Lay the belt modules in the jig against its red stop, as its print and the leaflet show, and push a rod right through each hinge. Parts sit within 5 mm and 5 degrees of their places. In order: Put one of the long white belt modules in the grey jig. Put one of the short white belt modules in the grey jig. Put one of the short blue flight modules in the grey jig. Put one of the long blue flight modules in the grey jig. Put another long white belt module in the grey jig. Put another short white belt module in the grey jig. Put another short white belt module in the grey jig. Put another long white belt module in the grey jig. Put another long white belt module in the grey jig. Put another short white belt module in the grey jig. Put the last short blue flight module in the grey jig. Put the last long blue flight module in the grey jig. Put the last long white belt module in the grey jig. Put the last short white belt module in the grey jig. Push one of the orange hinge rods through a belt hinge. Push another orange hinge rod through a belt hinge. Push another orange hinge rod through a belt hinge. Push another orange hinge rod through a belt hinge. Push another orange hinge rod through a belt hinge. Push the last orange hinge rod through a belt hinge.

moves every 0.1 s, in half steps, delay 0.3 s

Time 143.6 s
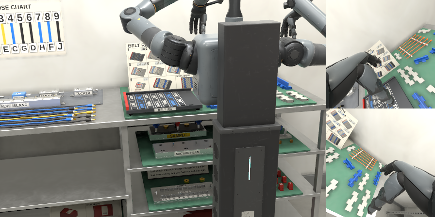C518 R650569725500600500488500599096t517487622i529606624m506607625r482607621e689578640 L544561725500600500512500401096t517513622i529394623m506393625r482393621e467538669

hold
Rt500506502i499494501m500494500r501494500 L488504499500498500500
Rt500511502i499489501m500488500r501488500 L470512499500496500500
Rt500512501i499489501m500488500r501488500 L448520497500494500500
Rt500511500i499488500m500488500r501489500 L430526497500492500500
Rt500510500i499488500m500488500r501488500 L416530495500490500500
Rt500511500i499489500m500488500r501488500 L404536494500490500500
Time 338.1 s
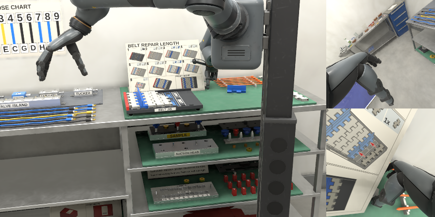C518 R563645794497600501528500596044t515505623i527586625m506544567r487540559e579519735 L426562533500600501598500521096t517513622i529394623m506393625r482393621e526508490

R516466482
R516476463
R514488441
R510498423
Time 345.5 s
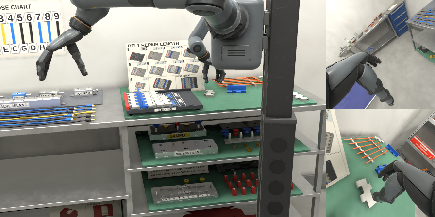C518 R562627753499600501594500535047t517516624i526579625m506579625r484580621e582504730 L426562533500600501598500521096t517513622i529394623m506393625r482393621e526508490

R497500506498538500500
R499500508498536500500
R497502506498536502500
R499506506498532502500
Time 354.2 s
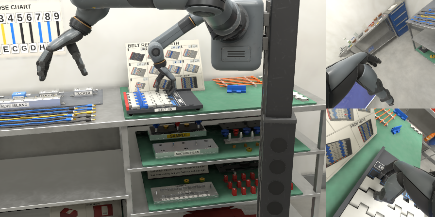C518 R496634734467594503594532514041t516519623i526576624m506576624r485576621e559532737 L426563533500600501598500521096t517513622i529394623m506393625r482393621e526509490

hold
R506480501
R514460501500498500500
R519446506500492500500
R525444509500486498500
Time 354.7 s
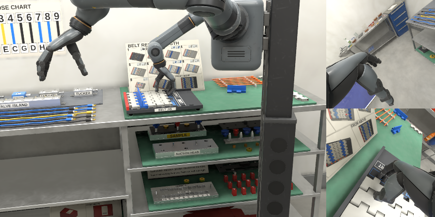C518 R496634734467594503594532514041t516519623i526576624m506576624r485576621e558533737 L426563533500600501598500521096t517513622i529394623m506393625r482393621e526509490

R527458511501476494500
R527476515501466492500
R524488517501464490500
R525490515501464490500
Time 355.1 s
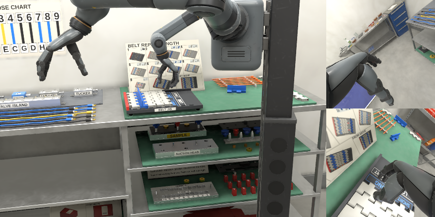C518 R500624735467594501593532519041t516519623i526576624m506576624r485576621e564525737 L426562533500600501598500521096t517513622i529394623m506393625r482393621e526509490

R527490515503462490500
R529490515503462492500
R529488515503462492500
R527488515505462492500
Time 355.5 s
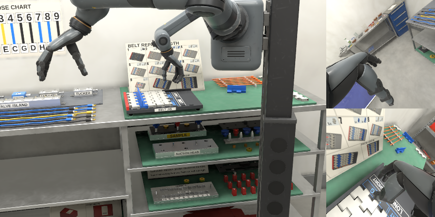C518 R506620738474596494587526543041t516519623i526576624m506576624r485576621e569520736 L426563533500600501598500521096t517513622i529394623m506393625r482393621e526509490

R525490515505464492500
R525490515505464492500
R527488513505462492500
R527488513507464495500
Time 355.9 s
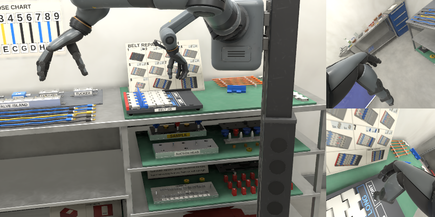C518 R513618742483598490569519569041t516519623i526576624m506576624r485576621e574515735 L426562533500600501598500521096t517513622i529394623m506393625r482393621e526509490

R527490513507464495500
R527490513507464495500
R527488515509462495500
R527488513509462495500
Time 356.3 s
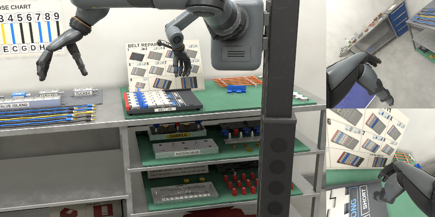C518 R519615745491599490548513587041t516519623i526576624m506576624r485576621e579509733 L426562533500600501598500521096t517513622i529394623m506393625r482393621e526509490

R527490513506464497500
R527490513506464497500
R527490511508466497500
R523490510508470499500
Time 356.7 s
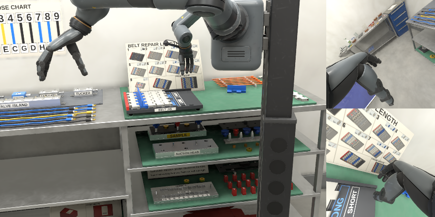C518 R525613748497600494522507597041t516519623i526576624m506576624r485576621e584502729 L426562533500600501598500521096t517513622i529394623m506393625r482393621e526509490

R519492510506476499500
R513494507504482498500
R508496503502490500500
hold
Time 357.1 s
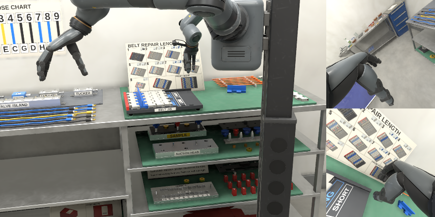C518 R530611751499600499498501600041t516519623i526576624m506576624r485576621e588495724 L426562533500600501598500521096t517513622i529394623m506393625r482393621e526509490

hold
hold
B500500505
B500500517
B500500535
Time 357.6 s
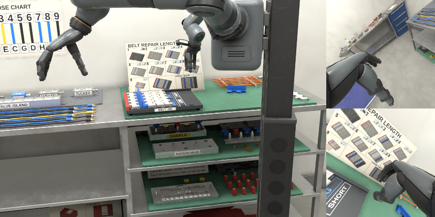C518 R532610751499600500491500600041t516519623i526576624m506576624r485576621e590493721 L426562533500600501598500521096t517513622i529394623m506393625r482393621e526509490

R496500498 L500500496 B500500552
B500500562
L501502494 B500500566
L502500496 B500500565
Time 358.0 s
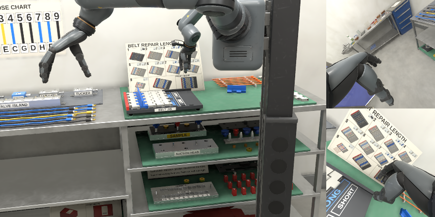C518 R525611749499600500487500599041t516519623i526576624m506576624r485576621e584493722 L430562527500600500597500526096t517513622i529394623m506393625r482393621e531509488

B500500559
L502498504 B500500547
B500500530
L498500504 B499500512
